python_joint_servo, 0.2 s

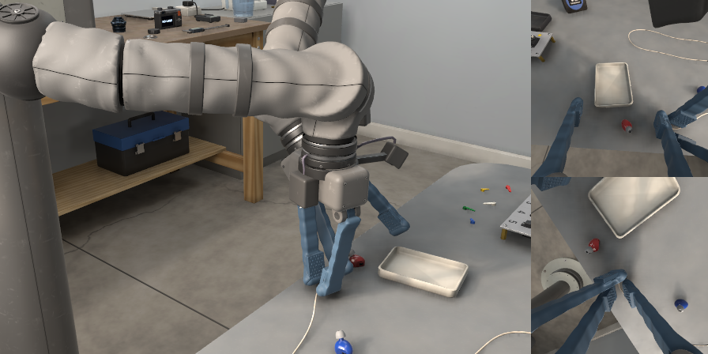R joints 75 -7 -79 37 -142 103 122, 651 34 839, 0 -1 -100, 93 -36 0, 12. L joints 97 25 -131 98 -158 56 85, 669 132 848, 67 -4 -74, -11 -99 -5, 124. Camera 973 -525 1251, -55 74 -39, 80 59 0
right.servo_j([1.301, -0.118, -1.376, 0.642, -2.479, 1.804, 2.125])
right.gripper.move(0.012)
left.servo_j([1.694, 0.443, -2.280, 1.708, -2.764, 0.977, 1.478])
left.gripper.move(0.124)

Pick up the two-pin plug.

right.servo_j([1.297, -0.120, -1.374, 0.636, -2.480, 1.799, 2.131])
left.servo_j([1.683, 0.439, -2.273, 1.683, -2.759, 0.956, 1.471])
